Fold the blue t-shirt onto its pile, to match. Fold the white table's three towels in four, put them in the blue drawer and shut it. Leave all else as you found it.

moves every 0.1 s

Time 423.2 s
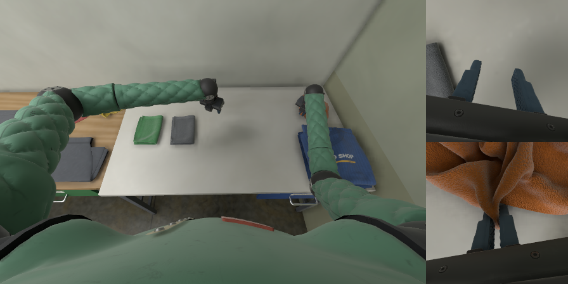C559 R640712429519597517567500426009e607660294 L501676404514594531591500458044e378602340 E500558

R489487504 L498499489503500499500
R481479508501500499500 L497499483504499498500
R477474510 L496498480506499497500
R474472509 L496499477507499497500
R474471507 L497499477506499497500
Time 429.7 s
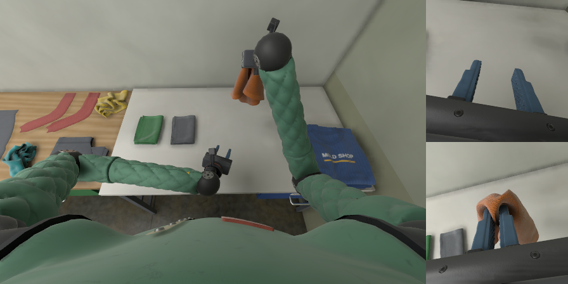C559 R536598392500564577600499500008e593663300 L512670342531540586594500466044e371640305 E500558

hold
hold
hold
hold
hold
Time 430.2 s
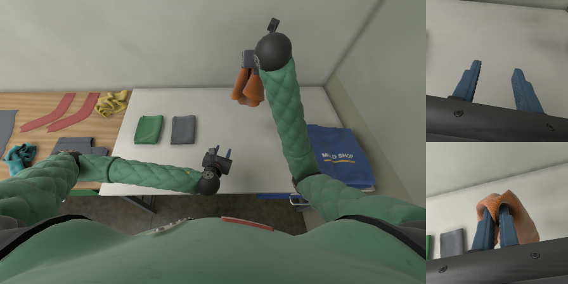C559 R536598392500564577600499500008e593663300 L512670342531540586594500466044e371640305 E500558

hold
hold
hold
hold
hold
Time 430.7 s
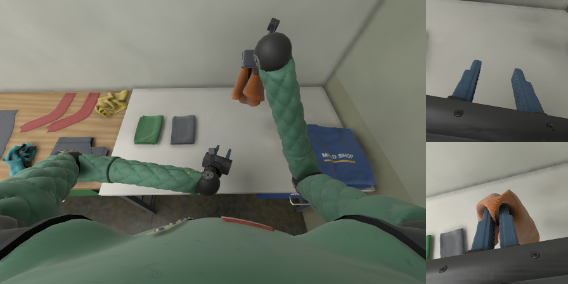C559 R536598392500564577600499500008e593663300 L512670342531540586594500466044e371640305 E500558

hold
hold
hold
hold
hold
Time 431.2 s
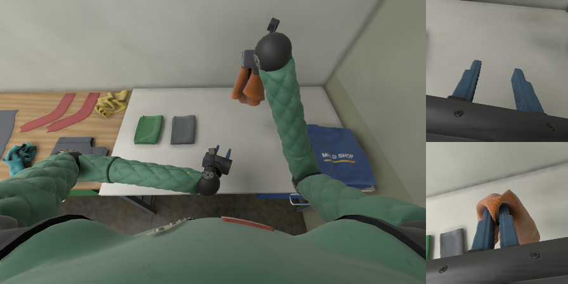C559 R536598392500564577600499500008e593663300 L512670342531540586594500466044e371640305 E500558

hold
hold
hold
hold
hold
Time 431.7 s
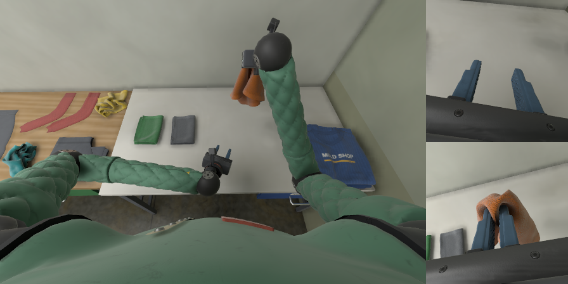C559 R536598392500564577600499500008e593663300 L512670342531540586594500466044e371640305 E500558

hold
hold
hold
hold
hold
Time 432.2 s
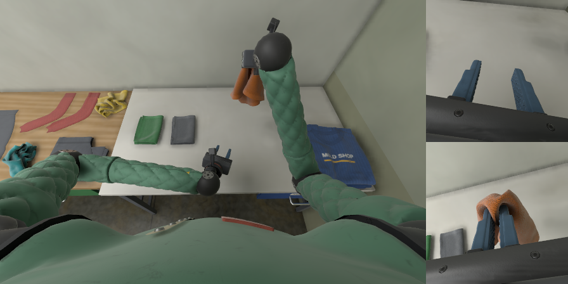C559 R536598392500564577600499500008e593663300 L512670342531540586594500466044e371640305 E500558

hold
hold
hold
hold
hold
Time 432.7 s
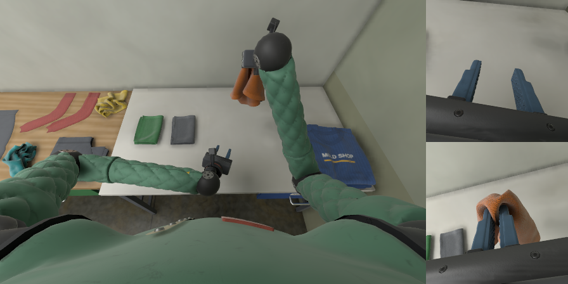C559 R536598392500564577600499500008e593663300 L512670342531540586594500466044e371640305 E500558

hold
hold
hold
hold
hold
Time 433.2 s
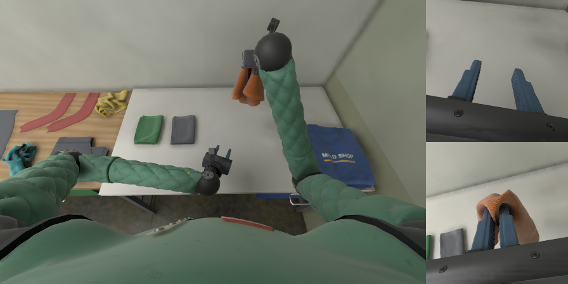C559 R536598392500564577600499500008e593663300 L512670342531540586594500466044e371640305 E500558

hold
R502505503 L497499499
R505512508 L492499499
R508520513499500500500 L487498499e485489499
R509525516498500500500 L483498500500501500500e482486498
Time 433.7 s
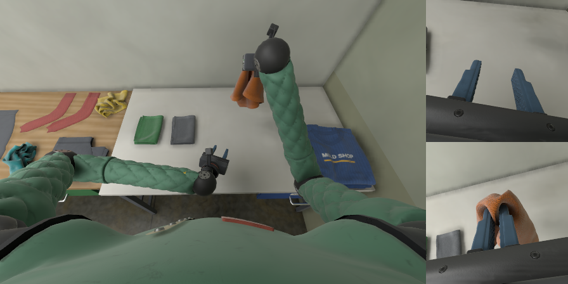C559 R539605397500565576600499500008e595664297 L508670343531540586594500466044e368639304 E500558

R510529516498500500500 L481498500e479486496
R511531514498499500500 L480499500500501500500e479487495
R511531512 L481499500e478486494
R511534509498500501500 L480499500500501500500e479485494
R510534506498500501500 L481498500e480484494
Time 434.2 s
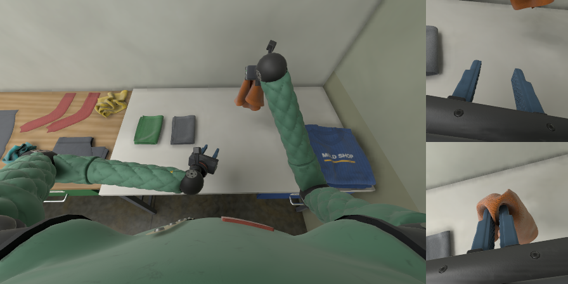C559 R544622404499568573600500501008e600667288 L498670343532541585593500465044e357632301 E500558

R509536504498500500500 L480499501500501500500e480484493
R508534502498500500500 L482499501e482485493
R508536500497500500500 L482499500500501500500e482486493
R507535495 L483499500500501500500e483485494
R505534489 L485499501500502500500
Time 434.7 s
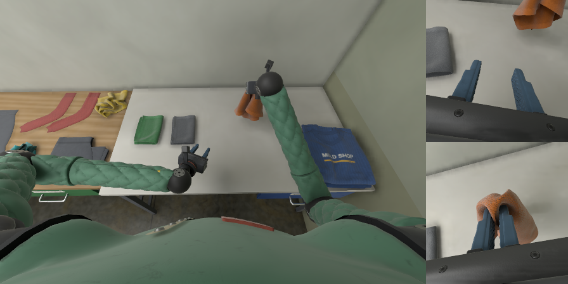C559 R548642404499571571600500501008e603671277 L488670344534541585593500463044e347625296 E500558

R504530481 L487499501500502500500
R504528476 L487499500500502500500
R503526473 L489498500
R503525472 L490498501500501500500
R503524472 L492499501500501500500
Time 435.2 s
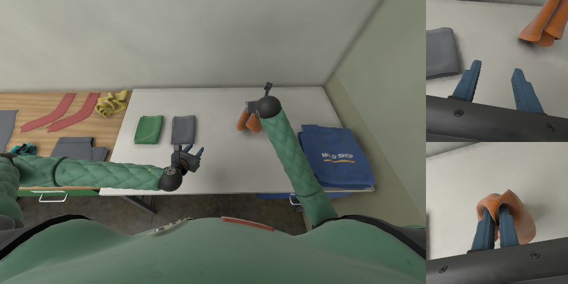C559 R549657392499571571600500501008e607675259 L482670345537541584592500460044e341619292 E500558

R503524473 L494499500500502500500
R504525473 L496499500
R504525473 L498499500
R504525473 L499499499
R504525473e508499469 L499499499
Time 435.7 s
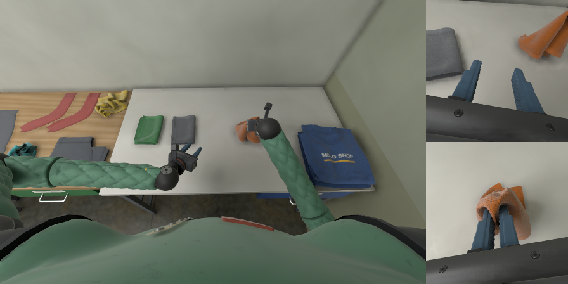C559 R551670378499571571600500501008e611676240 L480670345538541583591499459044e338617291 E500558

R505525472e509498469
R505524472e507497469 L500499499
R504524472 L500498499
R503525472 L499499499
R502525471
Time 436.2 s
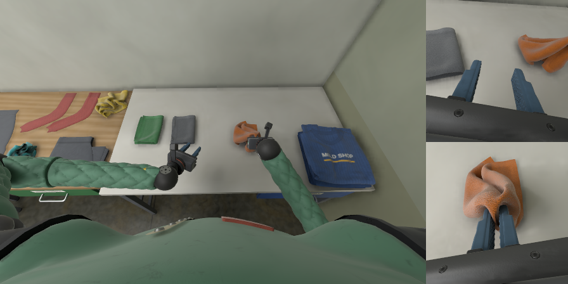C558 R552684364499571571600500501008e614674221 L479670346538541583591499459044e337616291 E500558

R501523472
R501524471
R501524472
R501524471
R501524472e502492473
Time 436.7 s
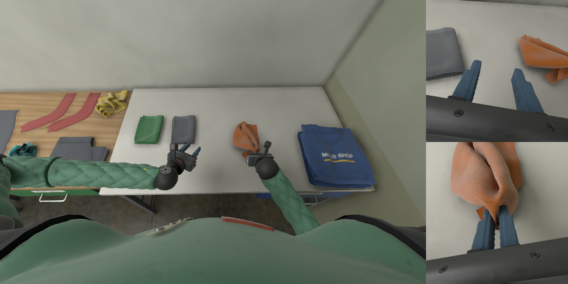C558 R552697350499571571600500501008e615671203 L479670346538541583591499459044e337616291 E500558

R501520476
R501513483
R501507491
R501502497
hold
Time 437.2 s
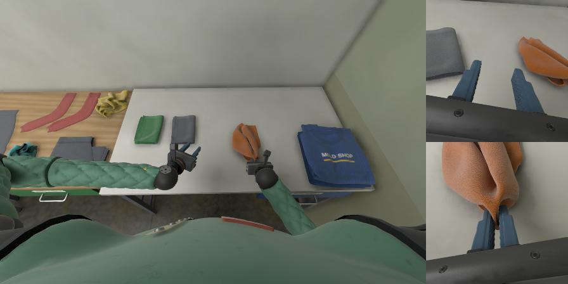C558 R553702344499571571600500501008e615668196 L479670346538541583591499459044e337616291 E500558

hold
hold
hold
hold
R501499499500500500514
hold
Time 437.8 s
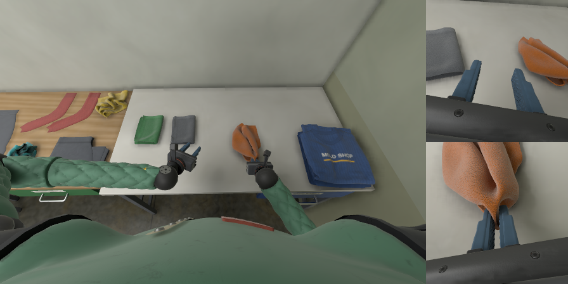C558 R553702344499571571600500501008e615668196 L479670346538541583591499459044e337616291 E500558

hold
hold
hold
hold
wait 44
R500499499500500500517
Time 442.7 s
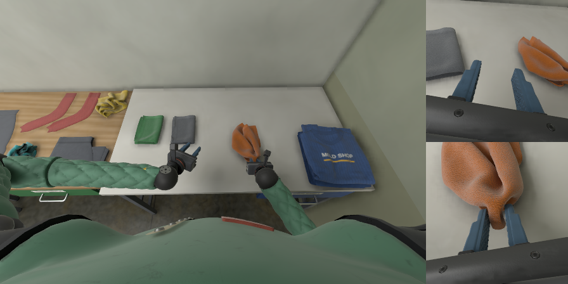C558 R553702344499571571600500501022e615668196 L479670346538541583591499459044e337616291 E500558

hold
hold
hold
hold
hold
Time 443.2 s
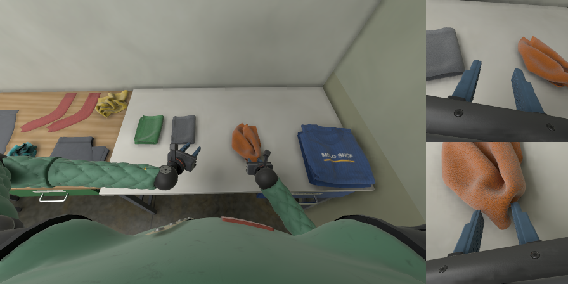C558 R552702344499571571600500501039e615668196 L479670346538541583591499459044e337616291 E500558

hold
R503490496499499501500
R505480493498498501500
R507471493495495500500
R508468497493493499500
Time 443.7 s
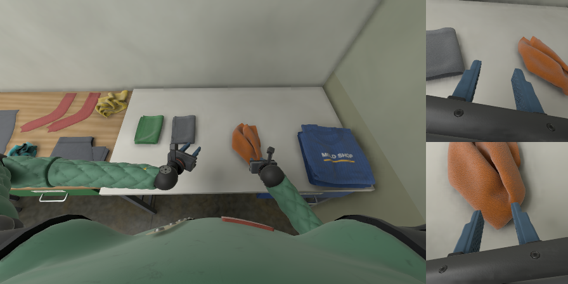C558 R554693342496574567600500506039e621666198 L479670346538541583591499459044e337616291 E500558

R509472508490490498500
R507481520489488498500
R506487533488488497500
R505490539488489497500
R505490543489489497500
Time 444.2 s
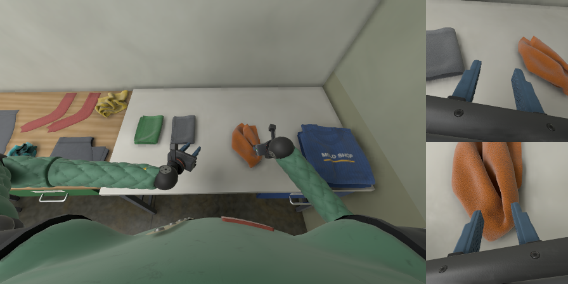C558 R557686357488586549597498526039e635663225 L479670346538541583591500459044e337616291 E500558

R504491544489489498500 L500498498
R504494542489489498500
R504496541489488497500
R505498539490488497500
R505501536490488496500
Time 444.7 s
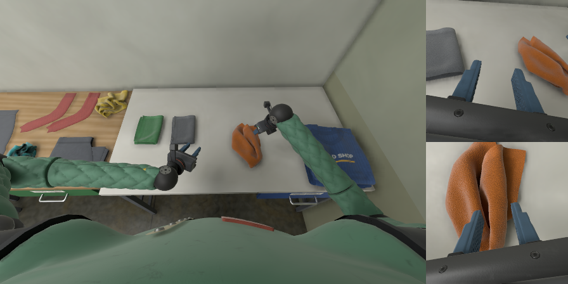C559 R559684379485595528589500546039e636660258 L479670345538541583591500459044e337616290 E500558

R505507533490487496500
R505511532490487496500
R505516533489487496500
R504520531489487496500
R504524531490487495500
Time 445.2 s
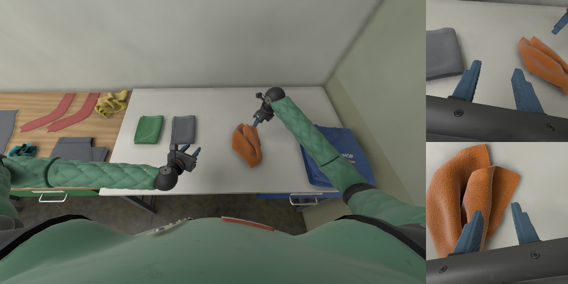C559 R561693396488599506575505566039e632654282 L479670345538541583591500459044e337616290 E500558

R504525529491488495500
R504522523492490496500
R503517517494492498500
R502509508
hold
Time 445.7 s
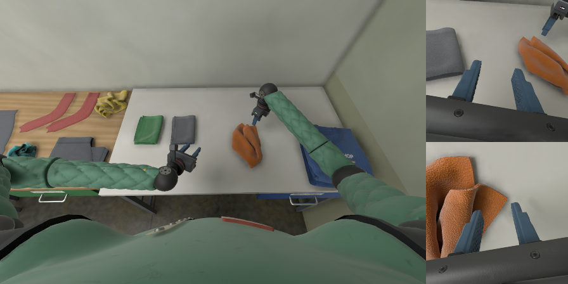C559 R563703405493600493566509575039e625651296 L479670344538541583591499459044e337616289 E500558

hold
hold
R500504499500500499500
R500510500
R499516499
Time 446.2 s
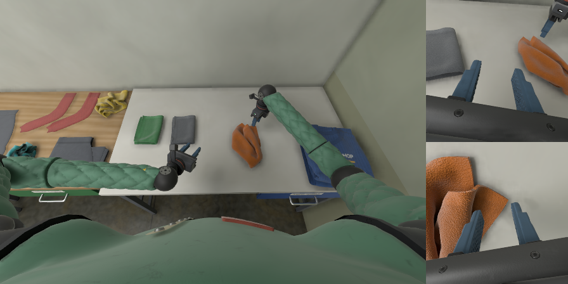C559 R563705405494600494566509575039e625651296 L479670345538541583591499459044e337616289 E500558

R499519499
R499517498
R500513498
R501506498500500499500
R501501499
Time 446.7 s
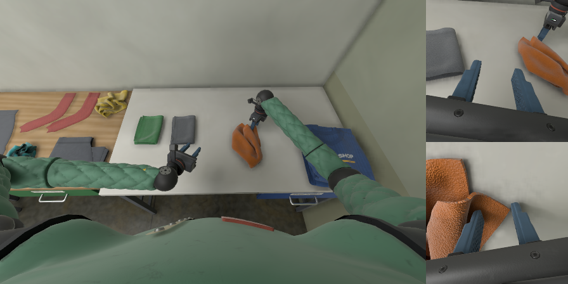C559 R562713405495600493566508575039e623653295 L479670345538541583591500459044e337616289 E500558

hold
R500499499
hold
R500499499
R500500499
R500501499
R500501499
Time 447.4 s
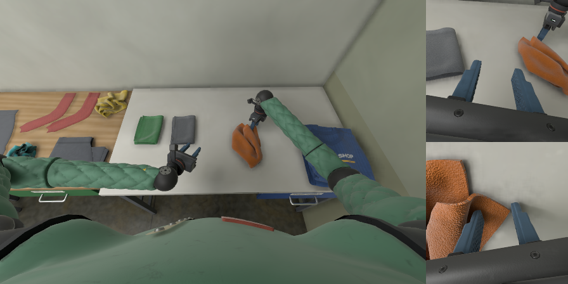C559 R562713405495600493566508575039e622653296 L479670345538541583591499459044e337616289 E500558

R501501499
R501501498
R500501498
R500501499500500500490
R499501498
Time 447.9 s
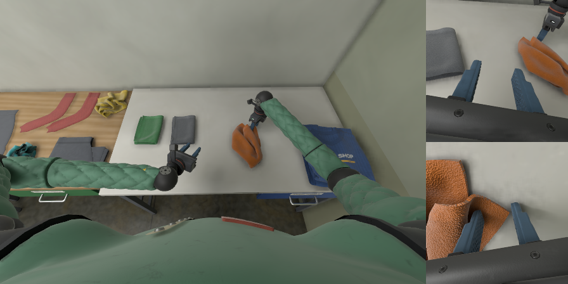C559 R562714405495600493566508575039e622653295 L479670345538541583591500459044e337616289 E500558

R499501497
R499501497500500500497
R499501497500500500490
R498501497
R498501496500500500496
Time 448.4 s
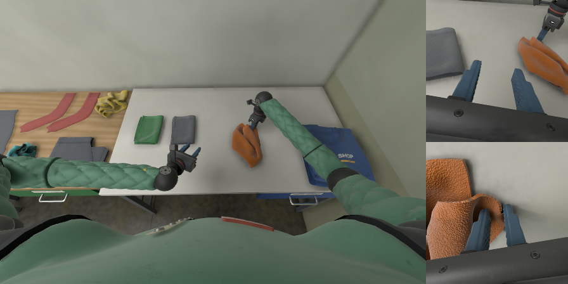C559 R561714404495600493566508574019e622654295 L479670345538541583591499459044e337616290 E500558

R498501496
R499501496501500500494
R499501496
R499501497500500500497
R499501497
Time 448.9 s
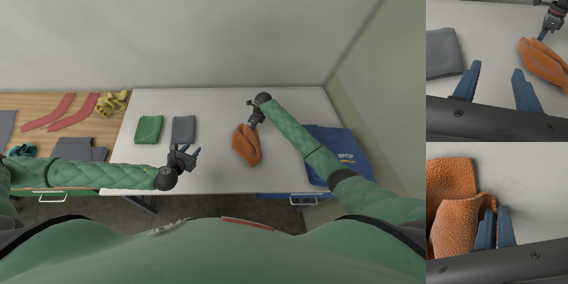C559 R560714403495600494566508575004e622654294 L479670345538541583591499459044e337616290 E500558

R499501497
R499501496
R498501496
hold
hold
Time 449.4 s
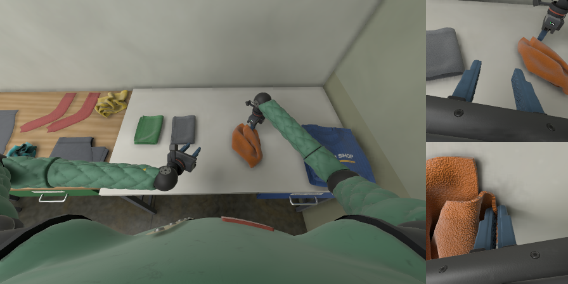C559 R559714402495600494566508575004e622654294 L479670345538541583591499459044e337616290 E500558

hold
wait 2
R500493498 L502499499e503499506
R500484498 L504499498e506501507
R499472499500500501500 L507498498501499500500e507504508
R499463500 L508498497501498500500
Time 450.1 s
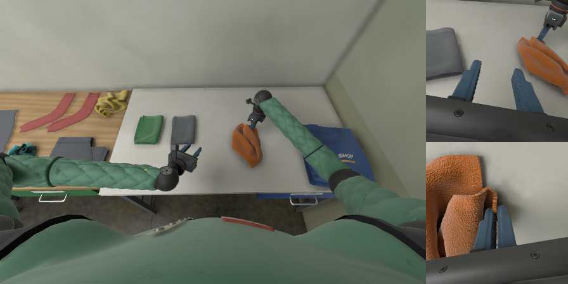C559 R559708402495600493566508574004e623653294 L480670344537540583591500459044e338617291 E500558

R498459499502498500500 L510499497500498501500
R497459499504496499500 L511499497500498501500
R496460499507494498500 L511498498500498500500
R495459499510492497500 L512498497501498500500
R494461497512491497500 L513499497501498500500
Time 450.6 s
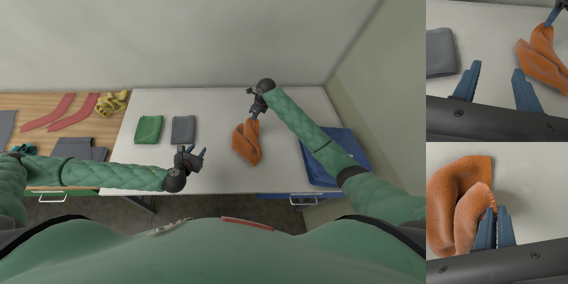C559 R557688402497600503560499580004e629649296 L485670344534540585593500463044e344622294 E500558

R492461495512491497500 L514499497
R492461493512490497500 L515499498500498500500e515510511
R491462492512490497500 L515498498e516509512
R490462492511491497500 L515498498501498500500e517510510
R490462492511491497500 L515498498e516511508
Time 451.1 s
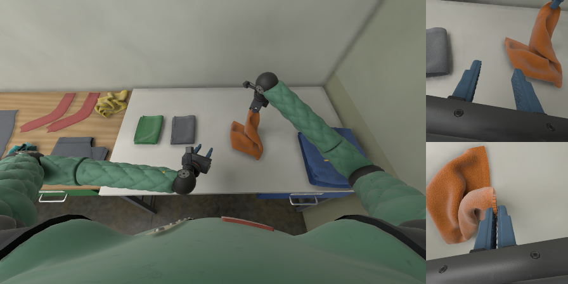C559 R552668399500597524545478587004e636644295 L493670343531540586594501465044e352629298 E500558

R489461491512491498500 L515499498500498499500e517511508
R489462491512491497500 L515499498500498499500e517511509
R489460491511491496500 L515498498501498500500
R489461491510491496500 L516499498
R489461491510492496500 L516498498501498500500
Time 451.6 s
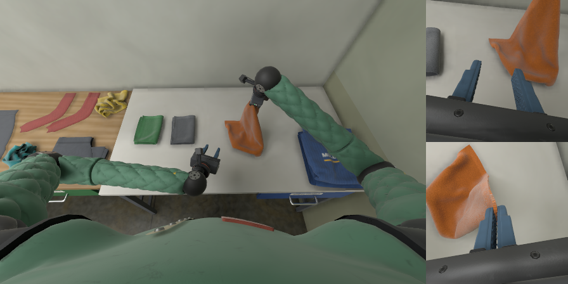C559 R547648395500590543529458586004e640639297 L501669343529539587595501468044e360635301 E500558

R489461491510492496500 L516498497
R488461490510493495500 L515498497500498500500e519509508
R488462490510493495500 L516498498500498500500e519508509
R487462490510493495500 L516498499501498500500e520509508
R488462490509493495500 L516498498501498499500e519510506
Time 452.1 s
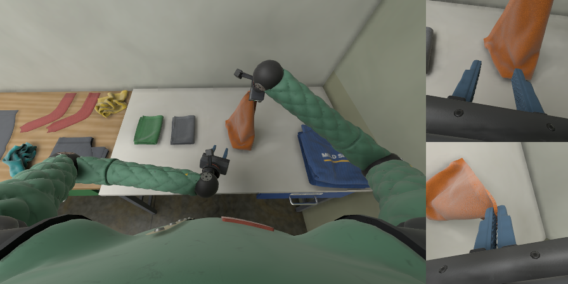C559 R541629390501581559513441580004e642633302 L509669343526538589596501472044e370641304 E500558

R486461489509493495500 L516498498e520509506
R487464488509493495500 L515499498500498500500e519509506
R488470490508494496500 L513499498e517507505
R492478493506496497500 L510498497500499500500e512505503
R495488495 Le506502502
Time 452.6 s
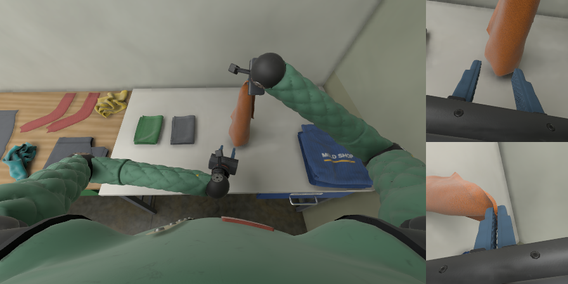C559 R535613385499571570500430571004e641628308 L517669342524538590597500474044e379646306 E500558

R497495497
L499499499
hold
hold
hold
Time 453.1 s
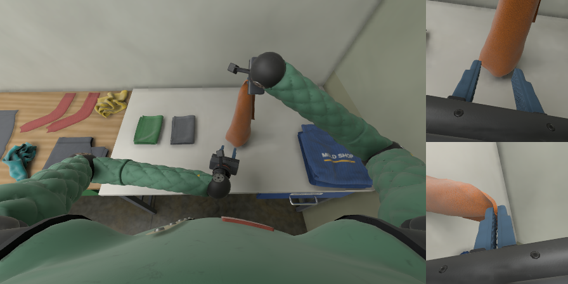C559 R535612385499571570500430571004e641628309 L517669342523538590597500475044e380646306 E500558

R498498499 L498499499
hold
hold
hold
hold
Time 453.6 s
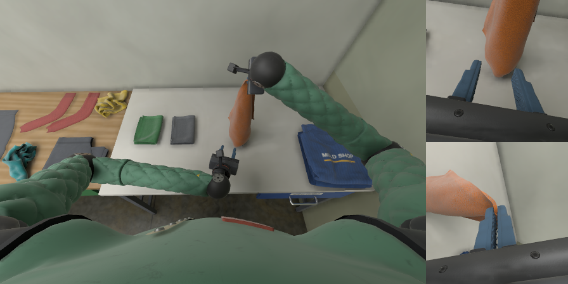C559 R535612385499571570500430571004e641628309 L517669342524538590597500475044e380646305 E500558

hold
hold
hold
hold
hold
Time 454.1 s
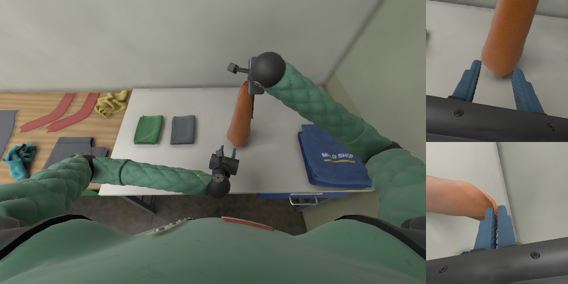C559 R535612385499571570500430571004e641628309 L517669342524538590597500475044e380646306 E500558

hold
hold
hold
hold
hold
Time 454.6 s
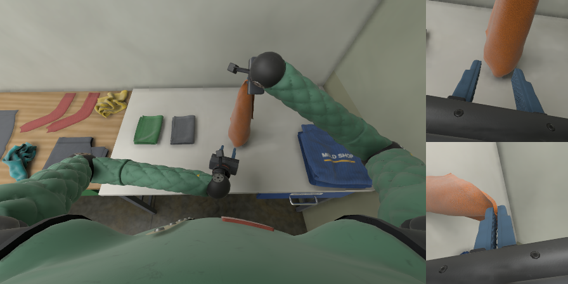C559 R535612385499571570500430571004e641628309 L517669342524538590597500475044e380646306 E500558

hold
hold
hold
hold
hold
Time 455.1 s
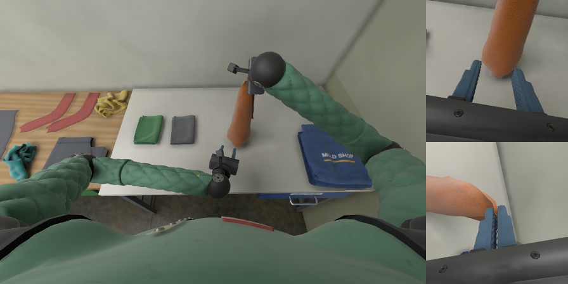C559 R535612385499571570500430571004e641628309 L517669342524538590597500475044e380646306 E500558

hold
hold
hold
hold
hold
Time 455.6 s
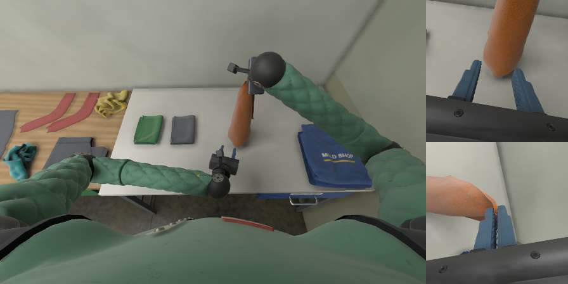C559 R535612385499571570500430571004e641628309 L517669342524538590597500475044e380646306 E500558

hold
hold
hold
hold
hold
